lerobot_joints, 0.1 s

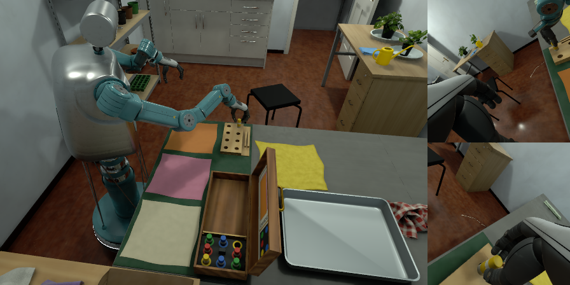R joints 60 2 -37 56 2 -74 50, 678 -129 67, 0 1 -100, 95 -32 0, 25, tips 15 27 124, 21 66 126, 4 67 125. L joints 50 38 -38 144 32 -113 58, 426 173 227, 9 0 -100, -100 4 -9, 70, tips 15 -4 125, 21 -89 126, 4 -89 125. Torso joints 272. Base. Camera 32 -1121 927, 34 68 -66, 90 -44 0
{"right_j1.pos": 59.6, "right_j2.pos": 2.1, "right_j3.pos": -37.0, "right_j4.pos": 56.5, "right_j5.pos": 1.9, "right_j6.pos": -73.7, "right_j7.pos": 49.7, "right_grip.pos": 26, "right_thumb_x.pos": 14.9, "right_thumb_y.pos": 27.0, "right_thumb_z.pos": 124.2, "right_index_x.pos": 21.4, "right_index_y.pos": 66.2, "right_index_z.pos": 125.8, "right_middle_x.pos": 3.8, "right_middle_y.pos": 67.0, "right_middle_z.pos": 125.3, "left_j1.pos": 50.3, "left_j2.pos": 37.5, "left_j3.pos": -38.3, "left_j4.pos": 143.9, "left_j5.pos": 31.7, "left_j6.pos": -113.3, "left_j7.pos": 57.6, "left_grip.pos": 73, "left_thumb_x.pos": 15.2, "left_thumb_y.pos": -4.4, "left_thumb_z.pos": 124.7, "left_index_x.pos": 21.1, "left_index_y.pos": -89.2, "left_index_z.pos": 125.5, "left_middle_x.pos": 4.2, "left_middle_y.pos": -89.4, "left_middle_z.pos": 125.3, "t1.pos": 272.3, "forward.pos": 0.0, "left.pos": 0.0, "turn_left.pos": 0.0}

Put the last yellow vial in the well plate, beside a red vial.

{"right_j1.pos": 59.6, "right_j2.pos": 2.1, "right_j3.pos": -37.0, "right_j4.pos": 56.5, "right_j5.pos": 1.9, "right_j6.pos": -73.7, "right_j7.pos": 49.7, "right_grip.pos": 16, "right_thumb_x.pos": 15.5, "right_thumb_y.pos": 30.7, "right_thumb_z.pos": 124.1, "right_index_x.pos": 21.4, "right_index_y.pos": 60.2, "right_index_z.pos": 125.8, "right_middle_x.pos": 3.8, "right_middle_y.pos": 62.0, "right_middle_z.pos": 125.3, "left_j1.pos": 50.3, "left_j2.pos": 37.6, "left_j3.pos": -38.3, "left_j4.pos": 143.9, "left_j5.pos": 31.7, "left_j6.pos": -113.3, "left_j7.pos": 57.6, "left_grip.pos": 73, "left_thumb_x.pos": 15.3, "left_thumb_y.pos": -4.1, "left_thumb_z.pos": 124.7, "left_index_x.pos": 21.0, "left_index_y.pos": -89.0, "left_index_z.pos": 124.7, "left_middle_x.pos": 4.2, "left_middle_y.pos": -89.8, "left_middle_z.pos": 126.0, "t1.pos": 272.3, "forward.pos": 0.0, "left.pos": 0.0, "turn_left.pos": 0.0}
